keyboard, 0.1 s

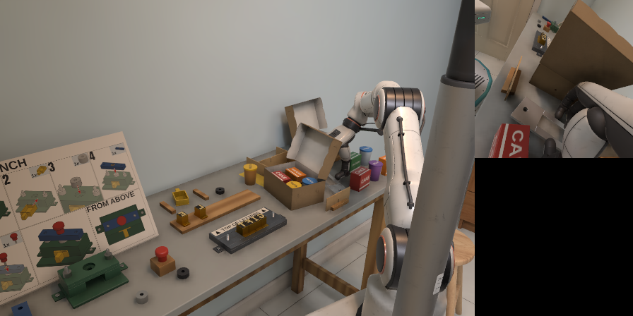R 316 644 1247, 0 100 -1, -95 0 -30, 27, tips 24 32 155, 24 100 156, 9 62 96, -14 58 86, -31 57 77. Base. Camera 649, 0 41 91, 100 0 0

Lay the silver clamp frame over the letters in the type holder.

> r3 x15
